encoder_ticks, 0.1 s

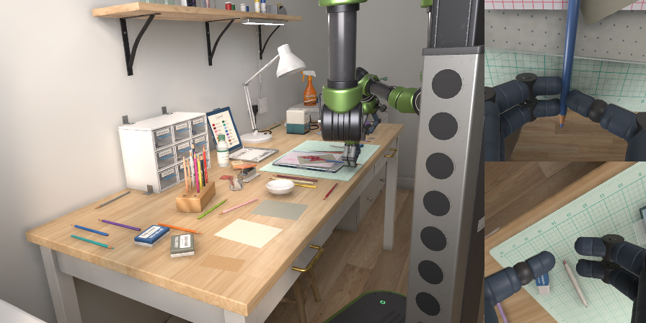R joints 13 -10 114 -40 -96 -105, 381 -360 820, 0 0 -100, 9 100 0, 17, tips 0 -18 129, 12 17 130, -12 17 130. L joints -56 -2 95 13 -54 160, 305 -152 749, 0 0 -100, 30 -95 0, 1, tips 0 9 128, 12 -10 130, -12 -10 130. Torso joints 630. Base. Camera -493 996 1188, 75 -60 -28, -63 -77 -6
2192,1936,3346,1595,953,852,17,0,-18,129,12,17,130,-12,17,130,1408,2021,3128,2193,1430,3870,1,0,9,128,12,-10,130,-12,-10,130,630,0,0,2048

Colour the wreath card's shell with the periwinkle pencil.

2192,1936,3347,1595,953,852,17,0,-18,129,12,17,130,-12,17,130,1408,2021,3128,2193,1430,3870,0,0,-4,119,12,1,124,-12,1,124,630,0,0,2048
